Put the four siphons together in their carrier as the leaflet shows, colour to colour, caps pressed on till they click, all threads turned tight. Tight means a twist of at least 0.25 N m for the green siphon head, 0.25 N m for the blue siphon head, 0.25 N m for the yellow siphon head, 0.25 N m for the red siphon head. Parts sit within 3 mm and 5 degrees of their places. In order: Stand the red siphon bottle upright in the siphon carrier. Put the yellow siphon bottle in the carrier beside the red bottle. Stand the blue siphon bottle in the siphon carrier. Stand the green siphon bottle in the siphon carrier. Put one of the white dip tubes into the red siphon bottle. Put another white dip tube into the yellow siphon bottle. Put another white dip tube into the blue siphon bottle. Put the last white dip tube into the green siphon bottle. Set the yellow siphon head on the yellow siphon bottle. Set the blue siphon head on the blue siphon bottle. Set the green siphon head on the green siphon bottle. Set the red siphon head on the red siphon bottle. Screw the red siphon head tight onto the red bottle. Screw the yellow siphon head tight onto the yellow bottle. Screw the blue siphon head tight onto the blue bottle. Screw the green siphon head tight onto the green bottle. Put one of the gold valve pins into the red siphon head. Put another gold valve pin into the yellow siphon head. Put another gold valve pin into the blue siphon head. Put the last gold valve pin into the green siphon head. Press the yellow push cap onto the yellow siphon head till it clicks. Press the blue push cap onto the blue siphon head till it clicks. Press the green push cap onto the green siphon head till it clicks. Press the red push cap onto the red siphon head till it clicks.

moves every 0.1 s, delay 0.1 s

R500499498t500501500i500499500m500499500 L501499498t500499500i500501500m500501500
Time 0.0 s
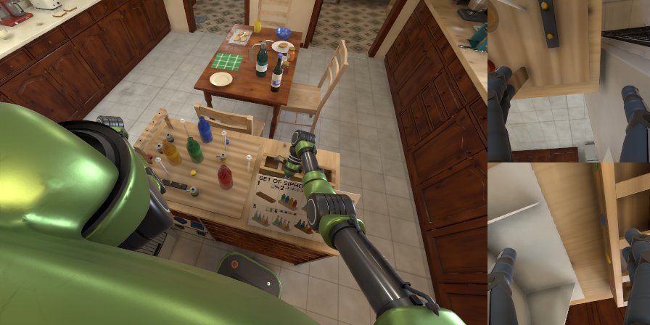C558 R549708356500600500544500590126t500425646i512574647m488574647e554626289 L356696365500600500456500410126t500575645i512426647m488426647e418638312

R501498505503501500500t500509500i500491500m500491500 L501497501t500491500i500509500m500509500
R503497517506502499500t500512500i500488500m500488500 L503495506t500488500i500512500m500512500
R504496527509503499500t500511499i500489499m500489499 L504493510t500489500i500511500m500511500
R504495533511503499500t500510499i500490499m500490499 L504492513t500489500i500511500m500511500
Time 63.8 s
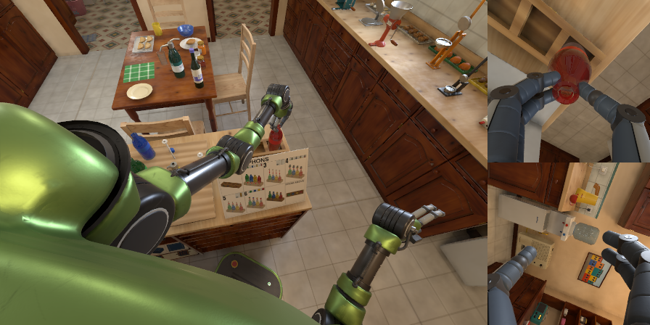C558 R647660293594524525512410541079t500451646i512548647m488548647e550657218 L540682418494600495574508566019t500518645i512482646m488482646e488622333

L500504498
L499504498
L499504499
L499503499
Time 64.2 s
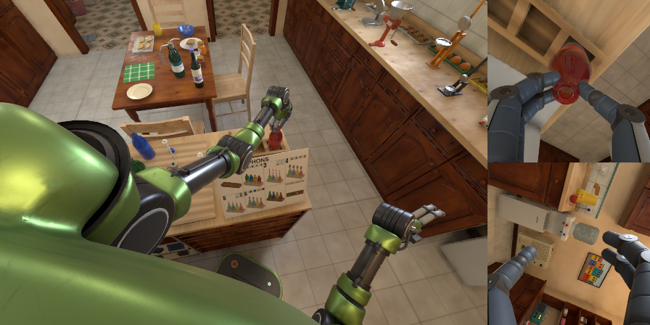C558 R647660293594524525512410541079t500451646i512548647m488548647e550657218 L540684417494600495574508566019t500518645i512482646m488482646e488622333

L499501499
hold
hold
hold
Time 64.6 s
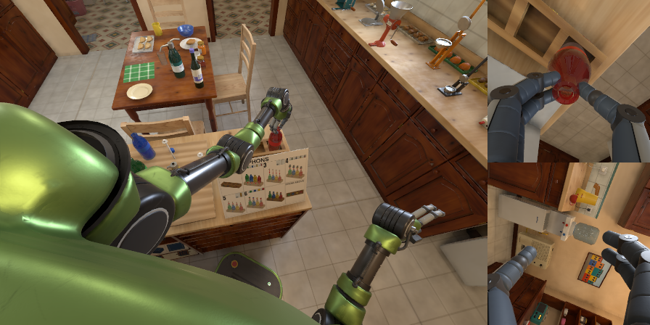C558 R647660293594524525512410541079t500451646i512548647m488548647e550657218 L540686418494600495574508566019t500518645i512482646m488482646e488621333

L499497499
hold
hold
hold
hold
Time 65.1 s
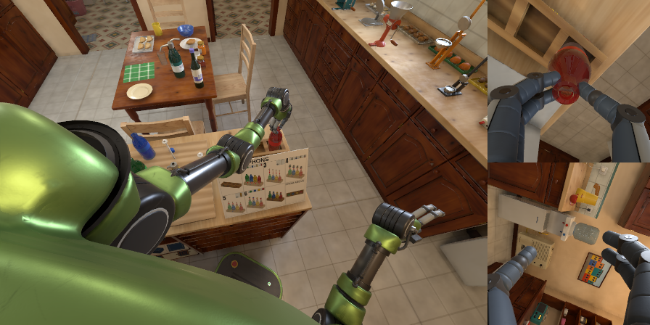C558 R647660293594524525512410541079t500451646i512548647m488548647e550657218 L540685418494600495574508566019t500518645i512482646m488482646e488621333

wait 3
Lt500479491i500518493m500519492
L499499498t500489496i500509497m500510496
Lt500501500i500500501m500500501
Lt500502500i500498500m500498500
L499499499t500502500i500498500m500497500
Lt500503500i500497499m500497499
Lt500509500i500491500m500492500
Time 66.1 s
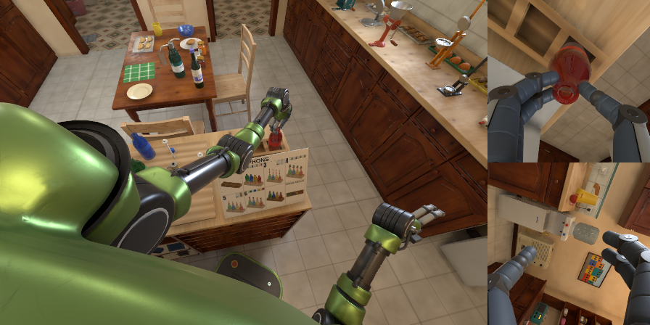C558 R647660293594524525512410541079t500451646i512548647m488548647e550657218 L540685418494600495574508566024t500520645i512479646m488479647e488621333

L499499499t500511500i500489500m500488500
Lt500509500i500492501m500489500
Li500496500m500496500
hold
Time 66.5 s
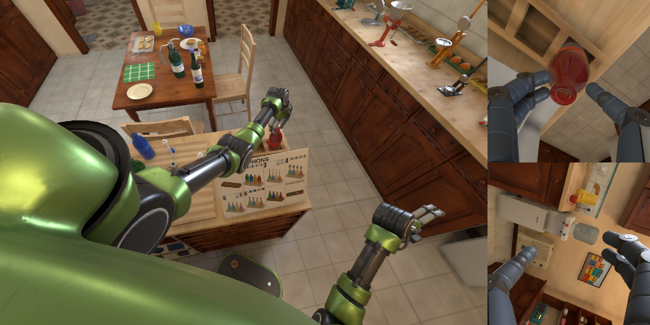C558 R647660293594524525512410541079t500451646i512548647m488548647e550657218 L540685418494600495574508566045t500531645i512470646m488468647e488621333

L499491498m500502500
L499480498
L489469496
L474462491500499500500
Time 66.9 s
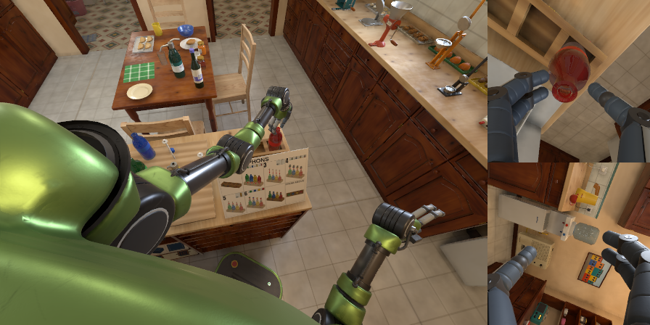C558 R647660293594524525512410541079t500451646i512548647m488548647e550657218 L540683418494600495574508566047t500532645i512469646m488468647e488622333

L455467485500497500500
L441477480
L432488476500497500500
L428495475500496500500
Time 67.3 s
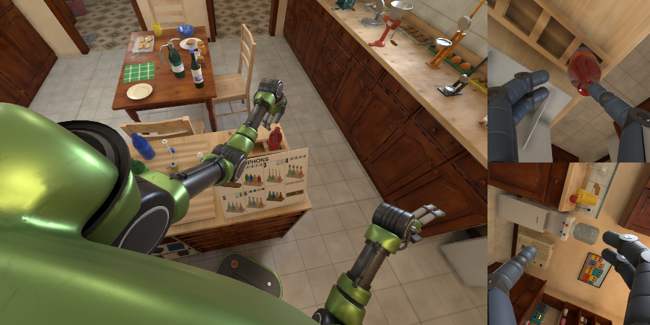C558 R647660293594524526512410541079t500451646i512548647m488548647e550657218 L529673414494600495573507568047t500532645i512469646m488468647e481630328

L427498475499496500500
L427499475499496500500
L427500475499497500500
L428500475500497500500
